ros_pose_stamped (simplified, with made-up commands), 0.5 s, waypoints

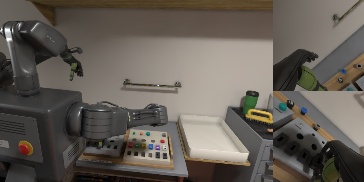R 390 -72 77, 0 -1 -100, 99 13 0, 23, tips 17 21 107, 16 73 108, 6 45 62, -10 42 56, -22 42 51. L 528 149 427, 0 0 -100, -100 0 0, 96, tips 15 12 123, 21 -106 124, 4 -106 125, -13 -107 122, -28 -104 102. Base. Camera -393 -434 681, 93 20 -31, 22 -98 3
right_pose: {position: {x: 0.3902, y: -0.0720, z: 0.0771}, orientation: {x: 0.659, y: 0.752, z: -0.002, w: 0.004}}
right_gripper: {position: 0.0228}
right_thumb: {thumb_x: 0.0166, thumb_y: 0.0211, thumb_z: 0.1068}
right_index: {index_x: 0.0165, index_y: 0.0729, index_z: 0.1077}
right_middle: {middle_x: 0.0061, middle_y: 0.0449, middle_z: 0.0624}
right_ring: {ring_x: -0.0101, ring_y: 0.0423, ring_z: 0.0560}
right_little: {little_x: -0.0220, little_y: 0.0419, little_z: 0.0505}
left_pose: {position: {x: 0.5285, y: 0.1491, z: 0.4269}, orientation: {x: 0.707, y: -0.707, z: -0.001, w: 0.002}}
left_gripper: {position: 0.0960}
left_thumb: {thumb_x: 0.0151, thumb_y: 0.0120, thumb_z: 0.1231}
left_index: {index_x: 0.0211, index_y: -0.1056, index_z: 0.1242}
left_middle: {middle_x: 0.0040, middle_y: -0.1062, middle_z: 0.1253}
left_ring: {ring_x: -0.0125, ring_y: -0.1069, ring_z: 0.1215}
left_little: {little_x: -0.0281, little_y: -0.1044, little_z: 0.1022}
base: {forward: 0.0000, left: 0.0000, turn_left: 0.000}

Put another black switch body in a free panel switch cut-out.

right_pose: {position: {x: 0.3901, y: -0.0717, z: 0.0668}, orientation: {x: 0.659, y: 0.752, z: -0.002, w: 0.004}}
right_gripper: {position: 0.0076}
right_thumb: {thumb_x: 0.0171, thumb_y: 0.0280, thumb_z: 0.1050}
right_index: {index_x: 0.0176, index_y: 0.0654, index_z: 0.1060}
right_middle: {middle_x: 0.0061, middle_y: 0.0450, middle_z: 0.0624}
right_ring: {ring_x: -0.0106, ring_y: 0.0418, ring_z: 0.0566}
right_little: {little_x: -0.0216, little_y: 0.0420, little_z: 0.0504}
left_pose: {position: {x: 0.5282, y: 0.1488, z: 0.4270}, orientation: {x: 0.707, y: -0.707, z: -0.001, w: 0.001}}
